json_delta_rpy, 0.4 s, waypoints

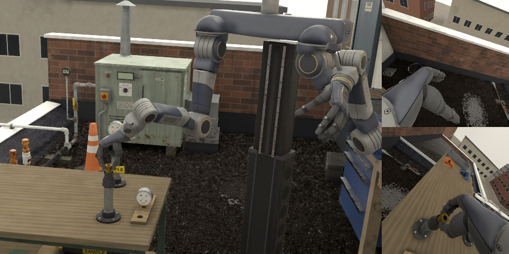R 500 -323 203, 4 -1 -100, 44 -90 2, 16, tips 14 32 123, 24 63 125, 6 64 125, -10 43 56, -22 42 51. L 422 345 488, 50 -56 -66, -60 -78 20, 96, tips 15 12 123, 21 -106 124, 4 -106 125, -13 -107 122, -28 -104 102. Base. Camera 1568 770 803, -78 -55 -28, -59 81 5

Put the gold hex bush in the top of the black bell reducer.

{"right": {"position": {"x": 1.9, "y": -1.1, "z": 1.1}, "rotation": {"roll": 0.0, "pitch": -0.1, "yaw": -47.4}, "grip": 0.02, "thumb": {"thumb_x": 3.9, "thumb_y": 22.1, "thumb_z": -8.0}, "index": {"index_x": -1.9, "index_y": -12.1, "index_z": -3.8}, "middle": {"middle_x": 0.1, "middle_y": -13.8, "middle_z": -5.9}, "ring": {"ring_x": -0.5, "ring_y": -0.4, "ring_z": 0.4}, "little": {"little_x": 0.6, "little_y": -0.4, "little_z": 0.3}}, "left": {"position": {"x": -0.4, "y": 0.2, "z": 0.0}, "rotation": {"roll": -0.1, "pitch": 0.0, "yaw": 0.0}}, "base": {"forward": -0.1, "left": 0.0, "turn_left": 0.0}}
